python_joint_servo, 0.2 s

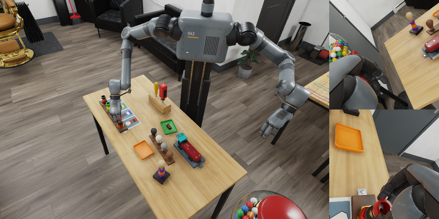R joints -36 62 -9 107 48 -24 7, 339 -468 88, -6 1 -100, 99 12 -6, 23, tips 14 26 123, 25 65 124, 6 66 125, -14 42 56. L joints -13 61 8 120 77 -65 -24, 468 370 289, 0 0 -100, -76 65 0, 58, tips 17 -10 124, 27 -84 125, 6 -85 125, -13 -40 66. Torso joints 834. Base. Camera 1207 -31 1064, -71 -11 -69, -17 99 1
right.servo_j([-0.629, 1.081, -0.148, 1.874, 0.842, -0.424, 0.124])
right.gripper.move(0.023)
right.move_thumb(0.014, 0.026, 0.123)
right.move_index(0.025, 0.065, 0.124)
right.move_middle(0.006, 0.066, 0.125)
right.move_ring(-0.014, 0.042, 0.056)
left.servo_j([-0.219, 1.057, 0.136, 2.086, 1.341, -1.129, -0.416])
left.gripper.move(0.058)
left.move_thumb(0.017, -0.010, 0.124)
left.move_index(0.027, -0.084, 0.125)
left.move_middle(0.006, -0.085, 0.125)
left.move_ring(-0.013, -0.040, 0.066)
torso.move(0.834)
base.move(0.000, 0.000, 0.000)

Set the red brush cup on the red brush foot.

right.servo_j([-0.630, 0.722, -0.022, 1.895, 0.407, -0.650, 0.456])
right.gripper.move(0.008)
right.move_thumb(0.023, 0.074, 0.098)
right.move_index(0.023, 0.040, 0.114)
right.move_middle(0.006, 0.040, 0.111)
right.move_ring(-0.013, 0.042, 0.056)
left.servo_j([-0.215, 1.057, 0.132, 2.082, 1.340, -1.128, -0.416])
